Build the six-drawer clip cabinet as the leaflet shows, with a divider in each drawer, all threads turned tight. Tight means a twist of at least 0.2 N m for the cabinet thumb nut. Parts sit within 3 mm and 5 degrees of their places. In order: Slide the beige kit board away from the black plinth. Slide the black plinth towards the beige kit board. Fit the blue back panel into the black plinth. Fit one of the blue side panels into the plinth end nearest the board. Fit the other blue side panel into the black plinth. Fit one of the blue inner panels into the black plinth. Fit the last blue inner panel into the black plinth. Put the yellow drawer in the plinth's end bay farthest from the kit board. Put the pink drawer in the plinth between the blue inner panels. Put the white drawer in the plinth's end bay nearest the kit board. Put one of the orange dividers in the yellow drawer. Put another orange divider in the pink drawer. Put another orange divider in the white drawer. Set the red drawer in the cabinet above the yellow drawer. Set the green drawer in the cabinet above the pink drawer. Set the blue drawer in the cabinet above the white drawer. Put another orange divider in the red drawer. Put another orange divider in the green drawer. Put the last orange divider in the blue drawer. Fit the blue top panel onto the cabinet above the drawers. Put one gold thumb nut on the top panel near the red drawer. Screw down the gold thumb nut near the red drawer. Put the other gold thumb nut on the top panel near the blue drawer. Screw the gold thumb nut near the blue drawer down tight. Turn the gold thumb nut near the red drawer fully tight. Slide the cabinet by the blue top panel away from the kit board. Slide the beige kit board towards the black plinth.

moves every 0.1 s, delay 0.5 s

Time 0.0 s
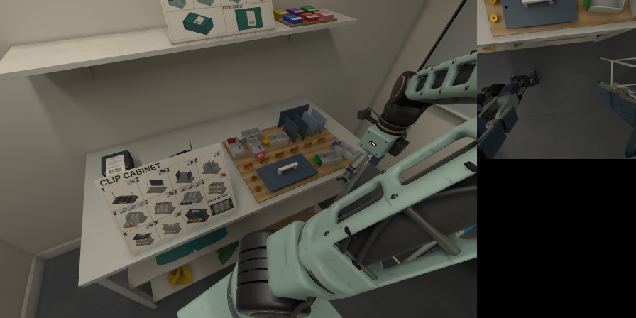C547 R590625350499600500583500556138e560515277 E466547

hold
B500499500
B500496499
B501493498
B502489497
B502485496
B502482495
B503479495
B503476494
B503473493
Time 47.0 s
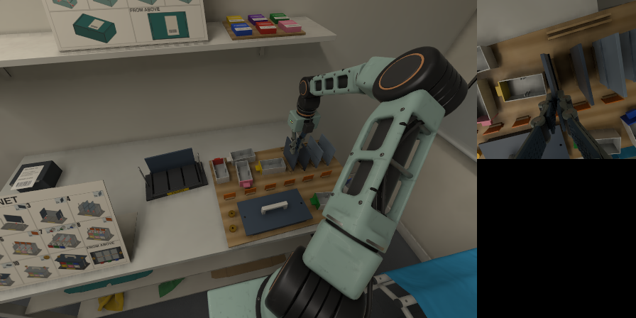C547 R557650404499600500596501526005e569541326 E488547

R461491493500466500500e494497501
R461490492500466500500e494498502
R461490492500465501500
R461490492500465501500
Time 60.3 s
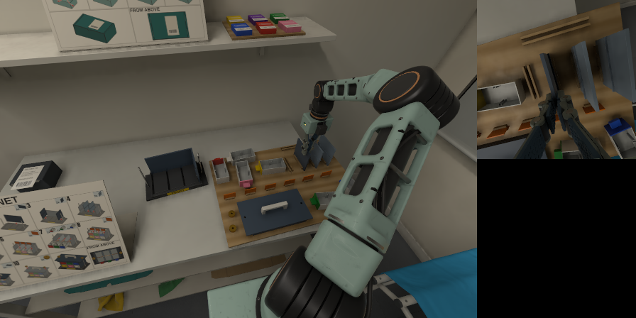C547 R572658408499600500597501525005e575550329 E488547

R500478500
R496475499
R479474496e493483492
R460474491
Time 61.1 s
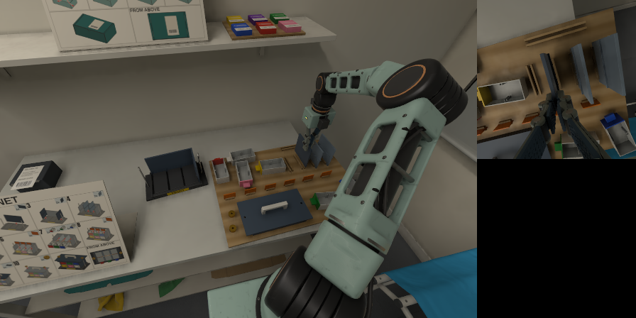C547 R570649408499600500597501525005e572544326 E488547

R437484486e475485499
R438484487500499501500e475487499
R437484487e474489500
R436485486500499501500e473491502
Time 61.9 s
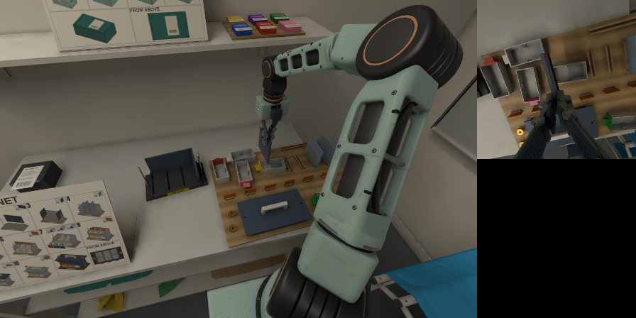C547 R516632396500600500596500527005e551527323 E488547

R436485486500499501500
R438484487500499501500
R437484487500499501500
R436485487e466510508
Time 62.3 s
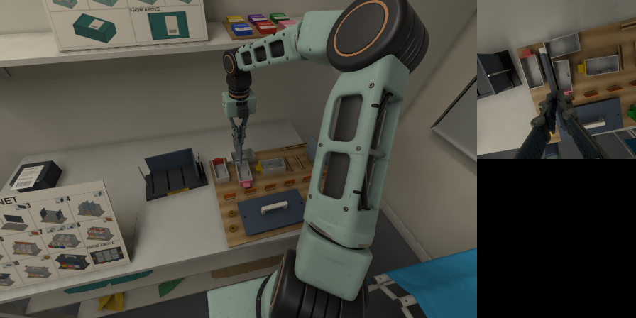C547 R489625390500600500596500528005e539525325 E488547

R438485487500499500500e465512508
R437484486e460513506
R436485486500499501500
R438490487
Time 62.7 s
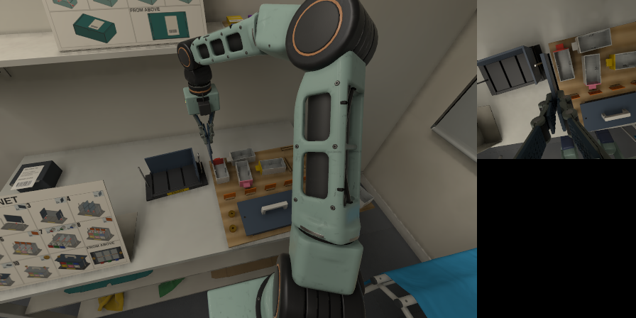C547 R464619385500600499595500530005e523526327 E488547

R441501488500499501500
R448516489
R463533493
R478545496e486521507
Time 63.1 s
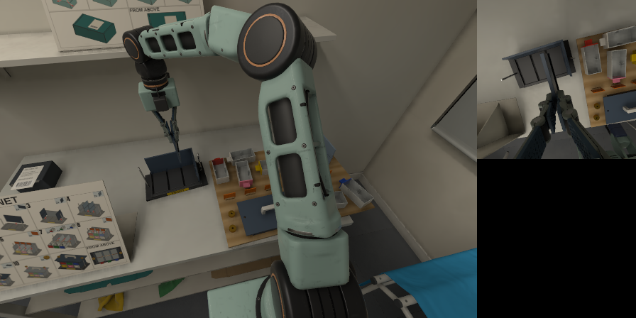C547 R434612378501600499595500531005e506532330 E488547

R491550499e497518510
R498550500e500515510
R501549500e500515509
R501548500e499516509
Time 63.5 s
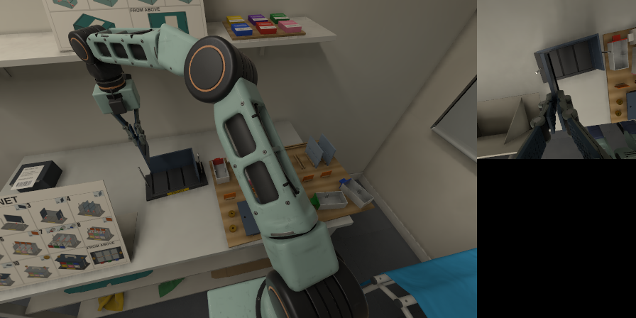C547 R413616374501600498595500532005e488543331 E488547

R501540500e498514507
R501530500e499511505
R500515500
hold
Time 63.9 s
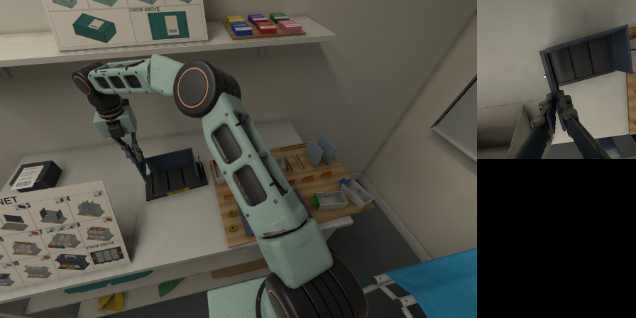C547 R409637373500600499595500532005e486551335 E488547

hold
hold
hold
hold
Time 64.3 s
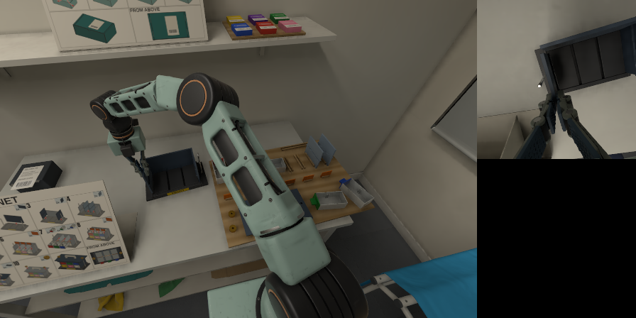C547 R409653373500600499595501532005e485556337 E488547

R500500501
R499501503501499500500
R499503504
R498503504
R499503503
R500504502
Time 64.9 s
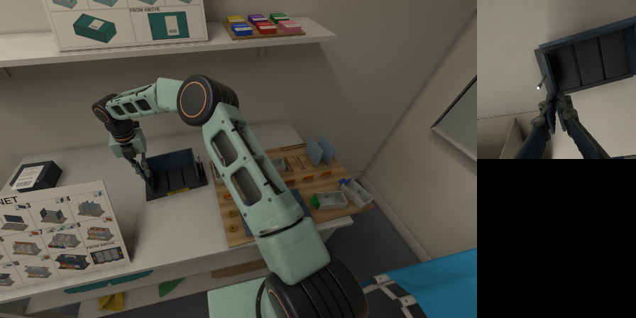C547 R409653373500600499595501532005e485556337 E488547

R500505501
R500505500
R500505500
R500505500
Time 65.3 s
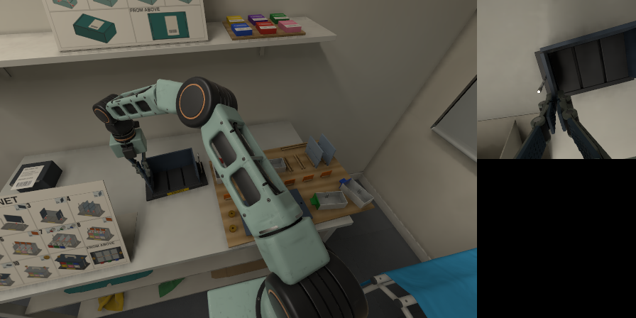C547 R409654375500600499595500533005e484557337 E488547

R500504500
R500504500
R500504500
hold
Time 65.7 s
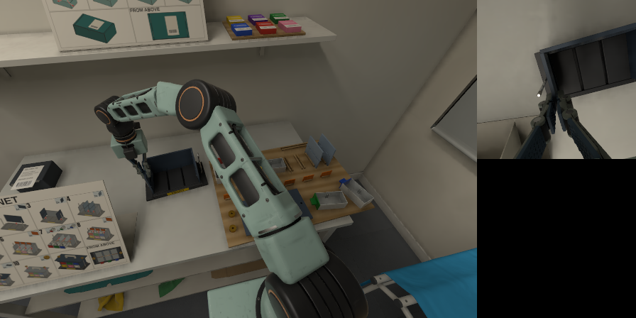C547 R409657375500600499595500533005e483558338 E488547

hold
R500500500
hold
hold
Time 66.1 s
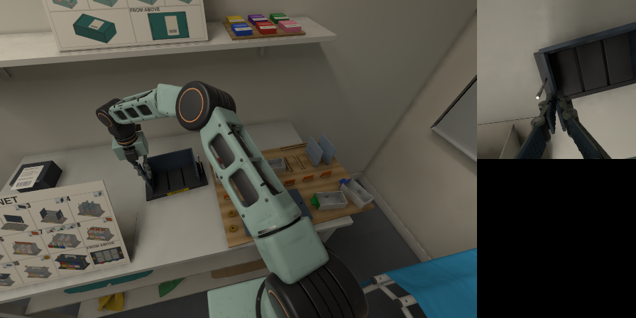C547 R409658375500600499595500533005e483559338 E488547

hold
R500500500500500500514
hold
hold
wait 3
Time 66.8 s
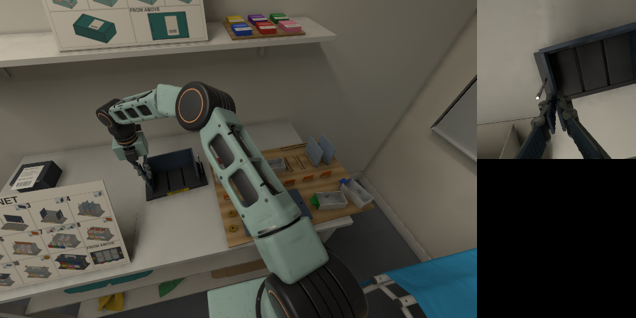C547 R409658375500600499595500533005e483559338 E488547

R500489500
R502478500500500500510
R514470503
R529471506
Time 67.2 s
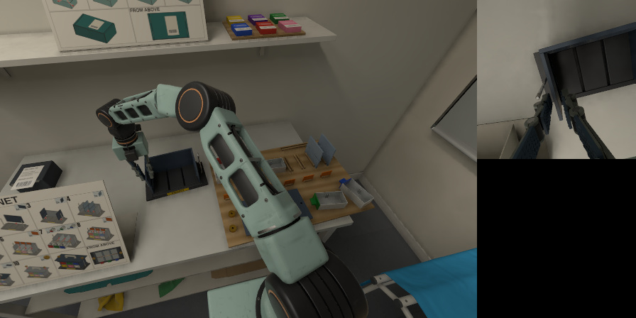C547 R409658375500600499595500533020e483559338 E488547

R546480511
R559493513e546475505
R565499515500501500500e550478504
R565499514e548480500
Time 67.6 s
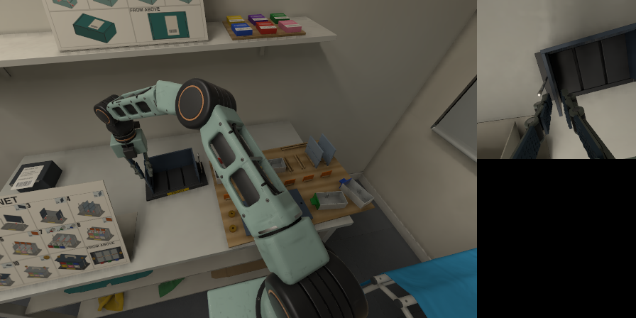C547 R411650376500600500595500533026e486554337 E488547

R564499513e544483497
R565499514500501499500e542485496
R565499515
R565499515
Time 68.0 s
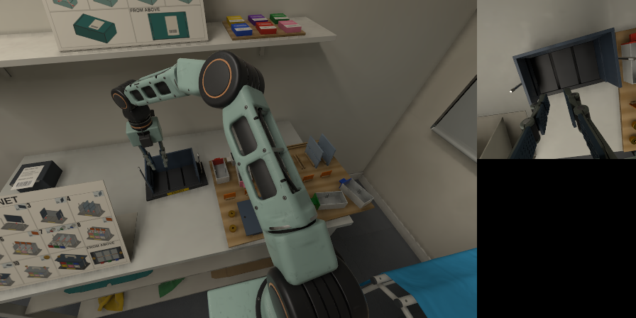C547 R431645380499600500595501532030e505542338 E488547

R564499514500501500500
R565499514e537494491
R566499514e537497491
R564499514e534499491
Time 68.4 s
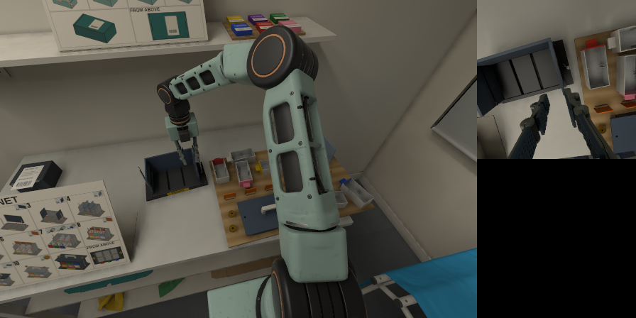C547 R459645386499600501595501531030e524535336 E488547

R565499515500501499500e532500491
R566499515e531502491
R565499514501501500500e530504492
R565499514e529505492
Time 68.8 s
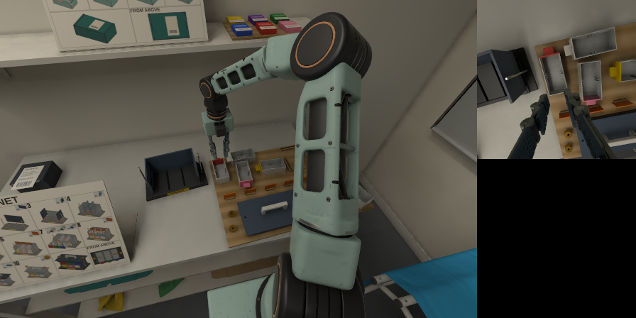C547 R487644393498600501595501530030e540532332 E488547

R565499514500501499500e526508494
R565499514500501499500e525511496
R564499515e525512496
R566499514501501499500e524514498
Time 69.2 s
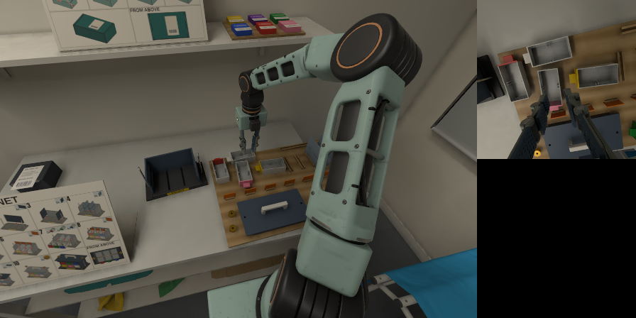C547 R516644399498600501596501529030e554533328 E488547

R564500514
R565499514
R566499515501501500500
R564500514
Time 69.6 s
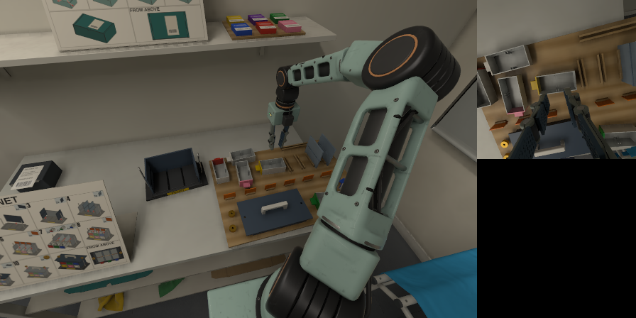C547 R548643406498600502596501528030e566538326 E488547

R561501514e514532509
R557504513500501499500e510535511
R538513508e506528510
R519518505
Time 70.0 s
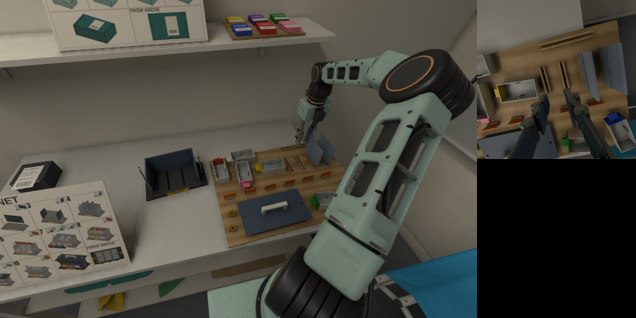C547 R573643411498600502596501527030e575546326 E488547

R506513503
R501504501
R499500500501500499500
R500500500
